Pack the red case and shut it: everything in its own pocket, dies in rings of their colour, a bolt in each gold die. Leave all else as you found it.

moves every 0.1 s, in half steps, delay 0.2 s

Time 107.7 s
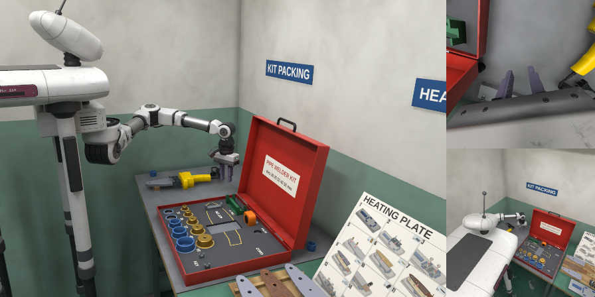C518 R509657611501600500423501564031e421587634

R587502583511528489500
R587502581511528489500
R587502579509530489500
R576508567507526490500
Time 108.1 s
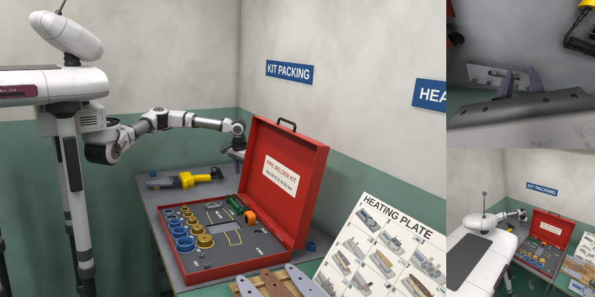C518 R527657628507600506438500578031e431590631

R557514551505518492500
R536514530506510494500
hold
R506502502502502498500
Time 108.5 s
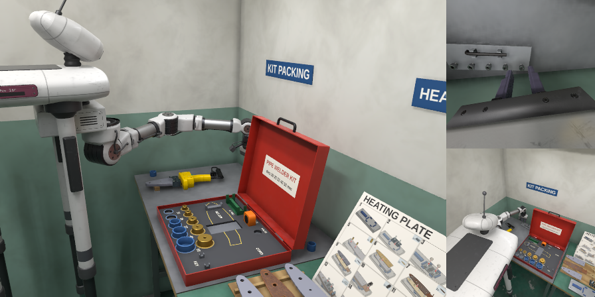C518 R540659641514599507451500587031e442594626

hold
hold
hold
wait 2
R496506504500500500493
